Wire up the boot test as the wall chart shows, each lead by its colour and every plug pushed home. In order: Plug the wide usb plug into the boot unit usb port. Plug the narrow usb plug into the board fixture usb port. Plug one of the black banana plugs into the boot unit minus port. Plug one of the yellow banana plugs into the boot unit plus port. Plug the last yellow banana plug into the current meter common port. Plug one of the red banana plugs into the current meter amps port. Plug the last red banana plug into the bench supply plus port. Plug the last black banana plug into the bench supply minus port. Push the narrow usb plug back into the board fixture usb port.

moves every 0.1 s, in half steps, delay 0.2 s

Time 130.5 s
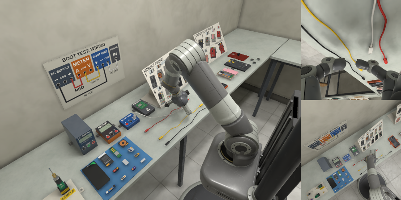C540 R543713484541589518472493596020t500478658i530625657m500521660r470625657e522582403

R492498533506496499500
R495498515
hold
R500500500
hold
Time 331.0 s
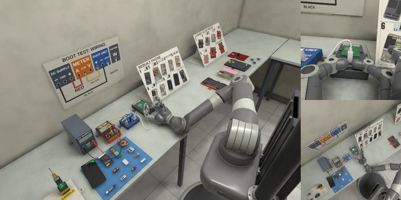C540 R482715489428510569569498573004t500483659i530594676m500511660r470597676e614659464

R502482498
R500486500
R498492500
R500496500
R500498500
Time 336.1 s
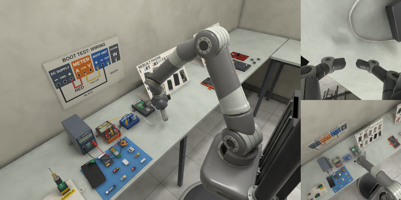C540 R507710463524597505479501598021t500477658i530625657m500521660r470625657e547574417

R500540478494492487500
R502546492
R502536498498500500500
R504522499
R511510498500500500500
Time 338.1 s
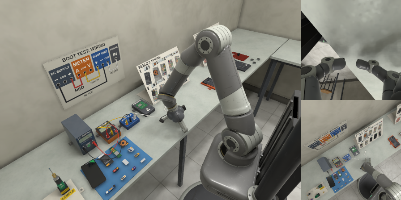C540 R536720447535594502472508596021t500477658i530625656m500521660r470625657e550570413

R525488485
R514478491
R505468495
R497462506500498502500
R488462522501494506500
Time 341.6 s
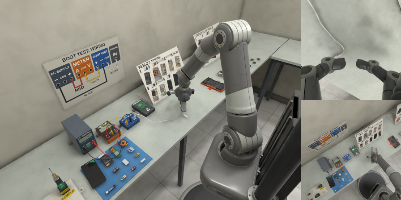C540 R537711486499598518500482598021t500477658i530625657m500521660r470625657e565568415

hold
hold
R500500498498506500500
R501502496498514500500
R501504494500522500500
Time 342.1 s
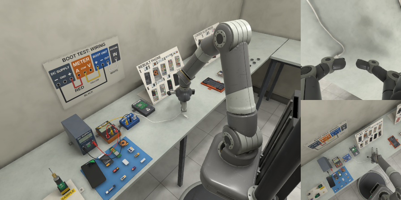C540 R537710485500599517503483598021t500477658i530625657m500521660r470625657e565568415

R503504493498528500500
R504504491498532500500
R504506491498536500500
R504506489498536500500
R504504489498536500500
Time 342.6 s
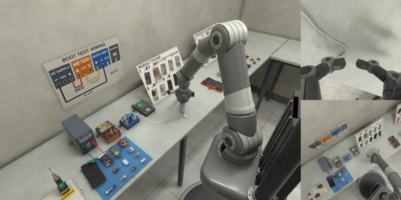C540 R538712483504599515530484594021t500477658i530625657m500521660r470625657e561568414

R504506489498536502500
R504506489498536502500
R506506489498536500500
R504506491498534500500
R504506491498532500500
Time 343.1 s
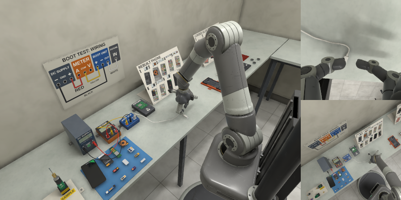C540 R540713480508599511561486578021t500477658i530625657m500521660r470625657e557569414

R504504491498530500500
R503502493500524500500
R501502496500516500500
R500502498500508500500
hold
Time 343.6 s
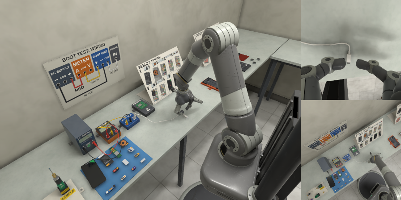C540 R540715478510599507579487560021t500477658i530625657m500521660r470625657e555569414

hold
R500510498505498493500e489504502
R500524498509496487500e469510500
R498530500509496487500e461514503
R500528500508498491500
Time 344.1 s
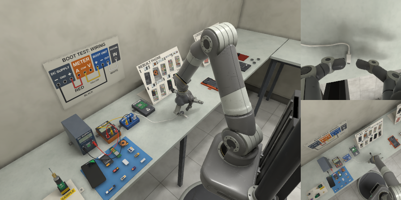C540 R541717478515598511578482560021t500477658i530625657m500521660r470625657e551571414

R502520498
R500516498502500498500
R500514500
R500512500
R500506500
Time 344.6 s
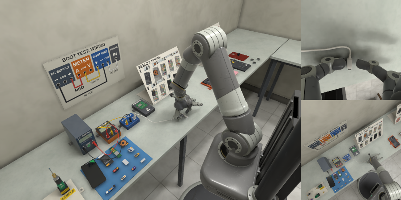C540 R541723478519597514577476559021t500477657i530625657m500521660r470625657e545574416

Rt500504501m500496501
hold
Rm500495500
Rt500504500m500494499
Rt500504500m500494500
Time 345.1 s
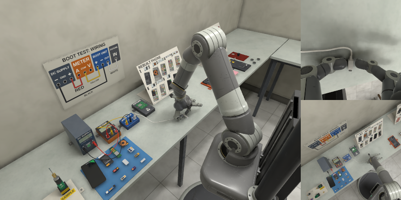C540 R540723477518597514577477560015t500480658i530625657m500518660r470625657e546574416

Rm500495500
Rt500504500m500495500
Rt500504500m500495500
Rt500502498i500499501m500495497r500499501
Ri500496504m500494496r500496503
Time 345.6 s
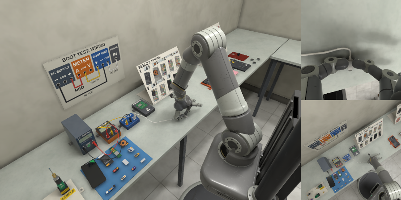C540 R541723478518597514577477560005t500483658i530625657m500512661r470625657e546574416

R502500500t500502498i500494505r500495505
R502494500i500494505r500494505
R500486500t500505498i500497502m500493496r500494505
R498482500i500496503m500492496r500496503
R500480500t500506497i500495503m500491495r500496503
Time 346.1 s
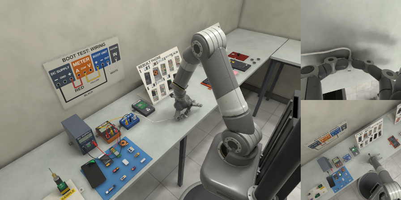C540 R541722478519597514577476559005t500483658i530618662m500511660r470618662e546573415

R500472500
R500468500t500507496i500496503m500489494r500496502
R500466500
R500474500t500508496i500498502m500488494r500497502
hold
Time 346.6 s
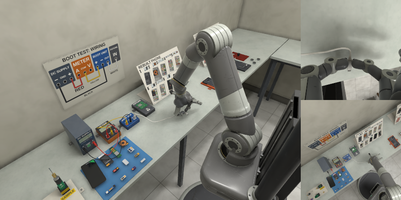C540 R541714478519597515577476559005t500483658i530613666m500511660r470612666e550569410

Rt500509495i500497502m500487492r500498502
hold
Rt500510494i500497502m500485491r500497502
hold
R500496500t500511494i500497502m500484490r500497502
R500488500
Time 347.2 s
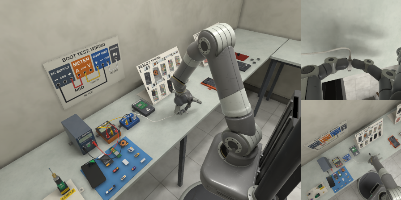C540 R541713477519597515577476559005t500483658i530610668m500511660r470610668e550569409

R495476503502498500500t500511493i500497501m500482489r500497502
R484464509507492503500
R466462518513486509500t500512493i500498501m500481488r500497501
R448470525518482514500
R437478531521480516500t500513492i500498502m500480487r500498501
